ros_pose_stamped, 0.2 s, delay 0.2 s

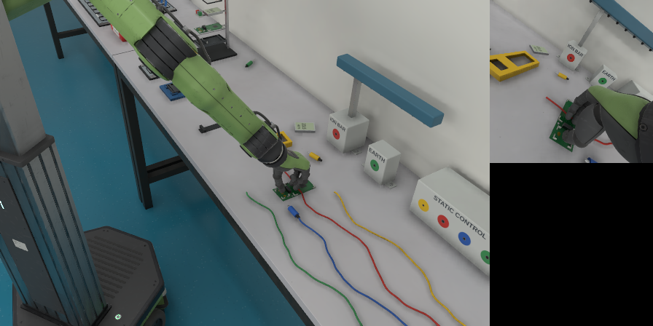R 151 -660 819, -1 1 -100, 80 -60 -1, 20, tips 15 29 124, 24 65 125, 6 64 126, -10 40 66. Base. Camera -715 -921 1635, 71 31 -64, 40 -92 0
pose: {position: {x: 0.1515, y: -0.6604, z: 0.8195}, orientation: {x: -0.895, y: -0.446, z: 0.001, w: 0.005}}
gripper: {position: 0.0202}
thumb: {thumb_x: 0.0149, thumb_y: 0.0293, thumb_z: 0.1245}
index: {index_x: 0.0237, index_y: 0.0645, index_z: 0.1250}
middle: {middle_x: 0.0060, middle_y: 0.0645, middle_z: 0.1256}
ring: {ring_x: -0.0099, ring_y: 0.0403, ring_z: 0.0660}
base: {forward: 0.0000, left: 0.0000, turn_left: 0.000}

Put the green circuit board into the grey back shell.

pose: {position: {x: 0.1515, y: -0.6608, z: 0.8162}, orientation: {x: -0.895, y: -0.446, z: 0.000, w: 0.001}}
gripper: {position: 0.0185}
thumb: {thumb_x: 0.0149, thumb_y: 0.0317, thumb_z: 0.1245}
index: {index_x: 0.0239, index_y: 0.0637, index_z: 0.1252}
middle: {middle_x: 0.0060, middle_y: 0.0620, middle_z: 0.1256}
ring: {ring_x: -0.0099, ring_y: 0.0404, ring_z: 0.0667}
